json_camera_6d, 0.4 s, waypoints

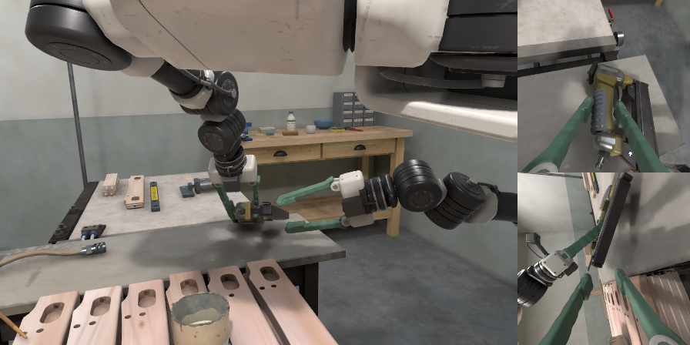R 61 85 741, -92 25 32, 33 92 23, 43. L -36 92 870, 14 70 70, 99 -5 -14, 39. Camera 350, -3 -98 -22
{"right": {"position": [0.061, 0.085, 0.741], "rotation": [0.233, -0.314, 0.920, 0.325, 0.917, 0.231], "gripper": 0.043}, "left": {"position": [-0.036, 0.092, 0.870], "rotation": [0.060, -0.709, 0.702, 0.989, -0.054, -0.139], "gripper": 0.039}}

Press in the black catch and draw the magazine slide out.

{"right": {"position": [0.062, 0.096, 0.737], "rotation": [0.236, -0.286, 0.929, 0.302, 0.930, 0.209], "gripper": 0.043}, "left": {"position": [-0.037, 0.107, 0.866], "rotation": [0.054, -0.697, 0.715, 0.988, -0.067, -0.140], "gripper": 0.030}}
